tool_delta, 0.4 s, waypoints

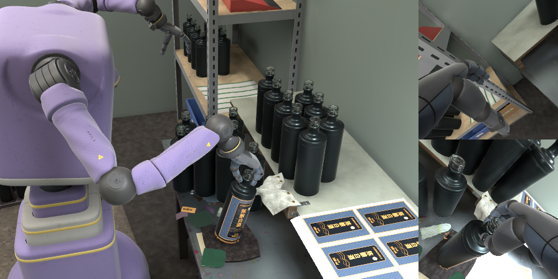R 89 809 1073, -14 99 -3, 96 14 24, 20, tips 19 35 102, 26 71 107, 7 71 107. L -134 696 1751, 0 100 1, -97 0 -24, 83, tips 17 11 104, 26 -92 107, 7 -92 107. Camera 1029, 0 53 85, 100 0 0

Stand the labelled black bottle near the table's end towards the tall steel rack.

R497463508487500501486t501516491i500472491m500483497 L501501499500500500500
